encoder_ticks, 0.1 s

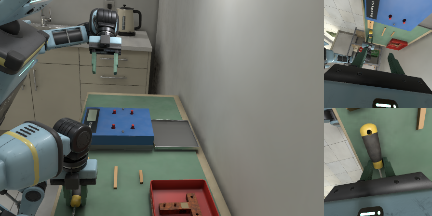R joints 98 80 -78 132 -100 85 -36, 367 -350 825, 0 0 -100, 100 -2 0, 29. L joints 124 35 -69 115 -71 65 -8, 428 -8 1083, 1 -71 -71, 100 0 1, 60. Torso joints 359. Base. Camera 468 -926 1393, 17 88 -43, 99 -14 9
3166,2955,1163,3552,914,3019,1634,29,3464,2445,1264,3352,1235,2789,1959,60,359,0,0,2048

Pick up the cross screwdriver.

3165,2955,1163,3552,913,3019,1634,0,3463,2445,1264,3352,1235,2789,1959,60,359,0,0,2048
